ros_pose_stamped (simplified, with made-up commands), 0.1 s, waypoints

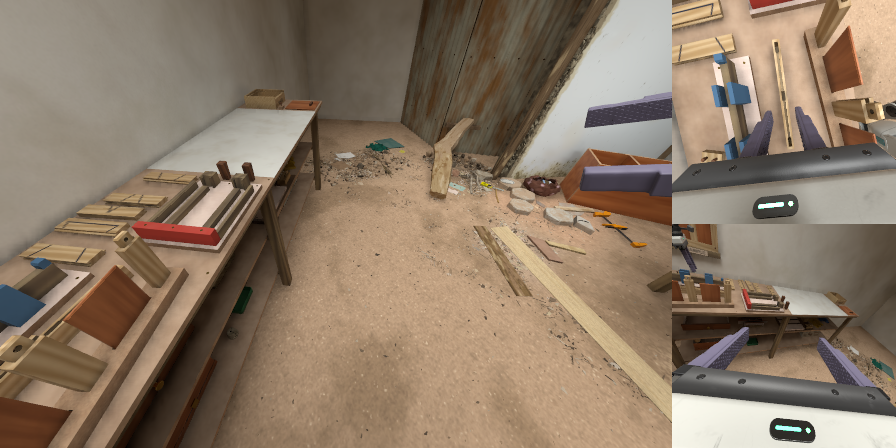R 374 -335 419, 65 66 -38, 75 -64 18, 128. L 358 580 186, 27 -8 -96, -26 -97 1, 42. Base. Head -6 43. Camera 153 -8 527, 73 -7 -68, -10 -100 0
right_pose: {position: {x: 0.3745, y: -0.3351, z: 0.4187}, orientation: {x: -0.730, y: -0.394, z: -0.534, w: 0.165}}
right_gripper: {position: 0.1280}
left_pose: {position: {x: 0.3584, y: 0.5797, z: 0.1862}, orientation: {x: 0.981, y: -0.130, z: 0.142, w: 0.023}}
left_gripper: {position: 0.0418}
base: {forward: 0.0000, left: 0.0000, turn_left: 0.000}
head: {pan: -0.097, tilt: 0.750}

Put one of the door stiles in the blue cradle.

left_pose: {position: {x: 0.3679, y: 0.5774, z: 0.1562}, orientation: {x: 0.978, y: -0.128, z: 0.161, w: 0.029}}
left_gripper: {position: 0.0409}
base: {forward: 0.0000, left: 0.0000, turn_left: -0.001}
